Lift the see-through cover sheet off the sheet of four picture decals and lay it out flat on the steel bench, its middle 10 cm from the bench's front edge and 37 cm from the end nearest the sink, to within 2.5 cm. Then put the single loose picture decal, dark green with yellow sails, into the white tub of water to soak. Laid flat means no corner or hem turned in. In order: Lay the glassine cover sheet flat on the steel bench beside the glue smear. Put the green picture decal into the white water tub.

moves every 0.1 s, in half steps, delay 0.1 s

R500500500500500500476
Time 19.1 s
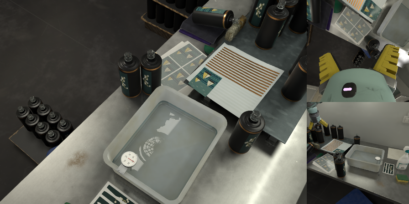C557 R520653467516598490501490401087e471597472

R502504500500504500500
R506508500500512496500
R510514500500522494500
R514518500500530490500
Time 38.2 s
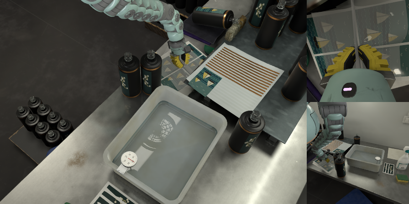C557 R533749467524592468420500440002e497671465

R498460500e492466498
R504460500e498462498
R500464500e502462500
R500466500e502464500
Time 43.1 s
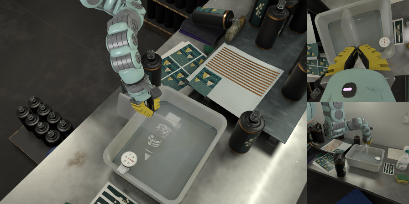C557 R493688364534591474438501421000e482644416

R390518492e458508466
R390518506498500500500e458504472
R390518518e458502476
R392522526e454506478
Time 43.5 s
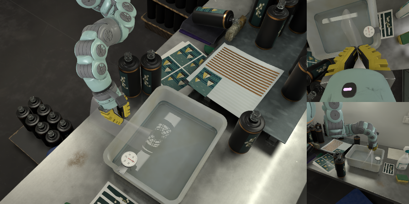C557 R470691363534590474438500421000e473645409

R394530530e450512476
R404542532e450516478
R422558530500498502500e456520482
R446564524e468520488
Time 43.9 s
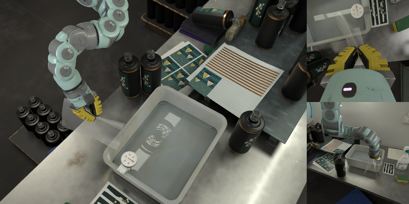C557 R450699369534590474439500421000e463649405

R470558518e480520494
R488540508500502502500
R496520502
hold
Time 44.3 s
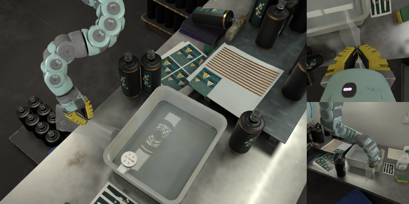C557 R445710371534590474439501421000e461652404

hold
hold
hold
hold
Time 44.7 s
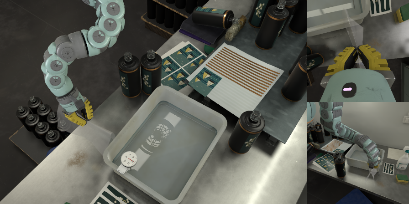C557 R444710371534591474439500421000e461652404

hold
hold
hold
hold
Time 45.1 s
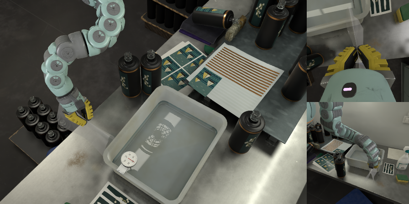C557 R444710371533591474439500421000e461652404

hold
hold
hold
hold
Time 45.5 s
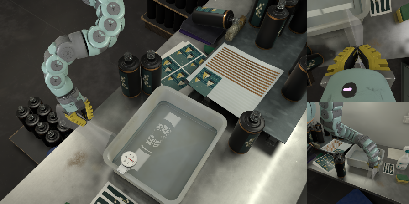C557 R444710371534591474439500421000e461652404

hold
hold
hold
hold
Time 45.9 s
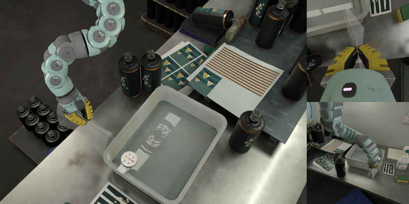C557 R444710371533591474439500421000e461652404

hold
hold
hold
hold
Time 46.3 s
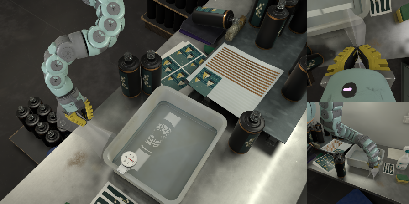C557 R444710371534591474439500421000e461652404

hold
hold
hold
hold
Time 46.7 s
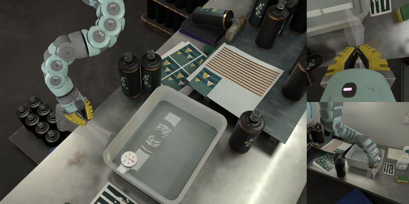C557 R444710371534591474439500421000e461652404

hold
hold
hold
hold
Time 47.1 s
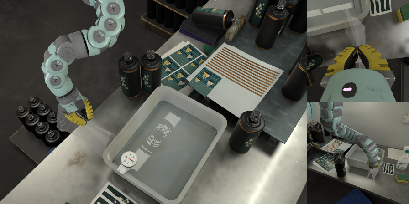C557 R444710371533591474439500421000e461652404

hold
hold
hold
hold
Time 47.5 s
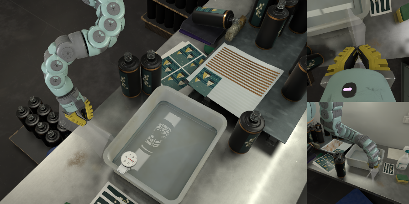C557 R444710371534591474439500421000e461652404

hold
hold
hold
hold
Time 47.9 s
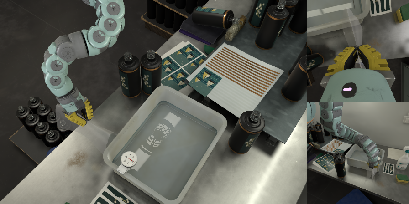C557 R444710371534591474439500421000e461652404

hold
hold
hold
hold
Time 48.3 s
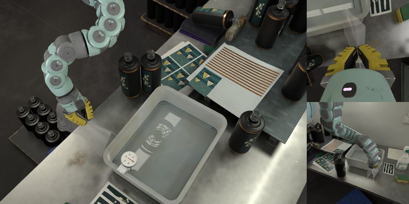C557 R444710371534591474439500421000e461652404

hold
hold
hold
hold
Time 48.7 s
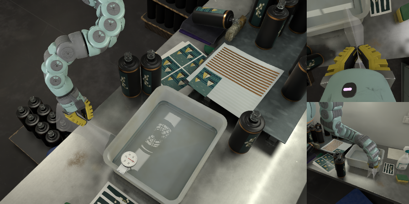C557 R444710371534591474439500421000e461652404

hold
hold
hold
hold
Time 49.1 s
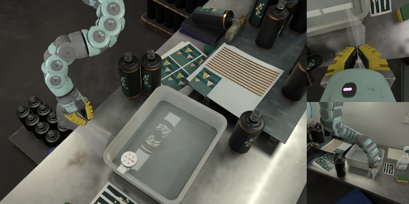C557 R444710371533591474439500421000e461652404

hold
hold
hold
hold
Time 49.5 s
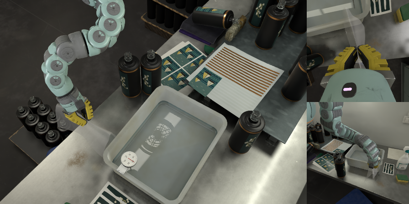C557 R444710371534591474439500421000e461652404

hold
hold
hold
hold
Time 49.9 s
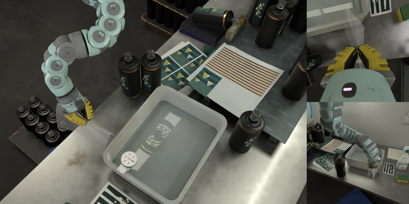C557 R444710371533591474439500421000e461652404

hold
hold
hold
hold
